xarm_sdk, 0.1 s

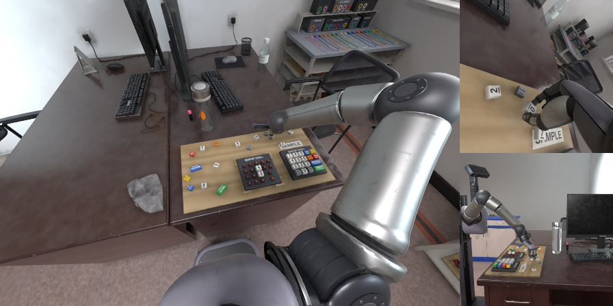R 530 -305 46, 0 0 -100, 81 -59 0, 7, tips 12 26 105, 13 54 105, 6 37 59, -9 34 52. Base. Camera 122 -18 572, 56 -13 -82, -22 -97 0
arm.set_servo_cartesian([530.0, -304.6, 45.8, 179.9, 0.3, 53.9])
arm.set_gripper_position(72)
arm.move_thumb(12.4, 25.9, 104.6)
arm.move_index(12.6, 53.8, 105.2)
arm.move_middle(5.7, 36.8, 58.6)
arm.move_ring(-8.6, 33.6, 52.3)
base.move(0.0, 0.0, 0.0)

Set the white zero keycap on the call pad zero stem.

arm.set_servo_cartesian([506.7, -288.6, 73.9, 180.0, 0.3, 68.4])
arm.set_gripper_position(0)
arm.move_thumb(13.3, 35.7, 102.1)
arm.move_index(13.5, 44.3, 102.5)
arm.move_middle(5.7, 36.7, 57.1)
arm.move_ring(-8.6, 33.6, 51.8)
base.move(0.0, 0.3, 0.0)
